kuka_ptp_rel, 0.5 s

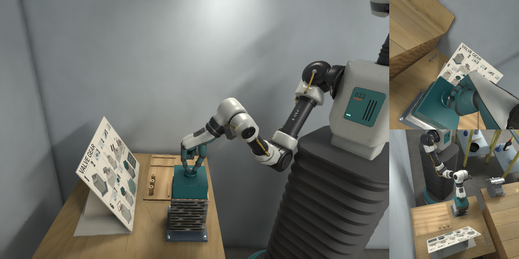R joints 25 1 108 -20 -99 27, 508 -294 247, 4 0 -100, 81 -58 4, 2, tips 17 35 125, 16 60 125, 7 44 69, -10 42 62, -22 41 56. Torso joints 401. Base. Camera 942 199 698, -60 -68 -43, -77 63 8

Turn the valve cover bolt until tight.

PTP_REL {A1 -0.12, A2 -0.12, A3 0.03, A4 -0.12, A5 0.10, A6 -0.01}
GRIP(0.0)
SET_thumb({thumb_x -11.2, thumb_y 8.1, thumb_z -0.9})
SET_index({index_x 11.5, index_y -7.6, index_z -0.9})
